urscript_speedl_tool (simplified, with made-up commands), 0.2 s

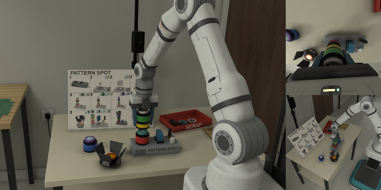R 19 528 1122, 0 100 0, 96 0 28, 58. Base. Camera 666, 1 34 94, 100 -4 0

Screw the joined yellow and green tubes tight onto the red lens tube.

speedl(in_tool([-0.005, 0.000, 0.042, 0.00, -0.01, -0.09]), a=5)
rq_move(142)
set_base([0.000, 0.000, 0.00])
